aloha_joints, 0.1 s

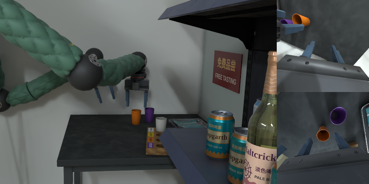R joints 52 4 -67 72 -132 93 -9, 801 167 896, 0 0 -100, 92 -39 0, 73. L joints 6 11 -9 117 11 -102 99, 669 226 916, 30 -4 -95, -95 9 -30, 53. Torso joints 875. Base. Camera 415 -1289 1228, 26 95 -18, 97 -26 3
[0.104, 0.196, -0.160, 2.039, 0.199, -1.787, 1.721, 0.49, 0.912, 0.072, -1.172, 1.254, -2.303, 1.626, -0.149, 0.66, 0.875, 0.000, 0.000, 0.000]

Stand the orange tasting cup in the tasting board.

[0.104, 0.196, -0.161, 2.039, 0.198, -1.787, 1.721, 0.49, 0.904, 0.069, -1.180, 1.235, -2.307, 1.606, -0.156, 0.62, 0.875, 0.000, 0.000, 0.000]
